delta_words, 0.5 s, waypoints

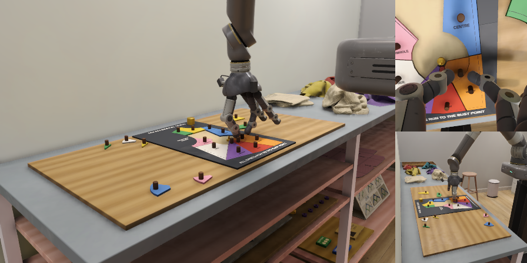R 129 267 996, 4 100 2, 83 -4 55, 22, tips 0 -24 176, 30 119 162, 0 21 178, -30 119 162. Base. Camera 315, -1 26 96, 100 3 0

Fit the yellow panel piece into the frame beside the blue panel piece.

R right 1 up 41 away 42 ccw 14 open 1t500500500i500505496m500500500r500505496 B500500500
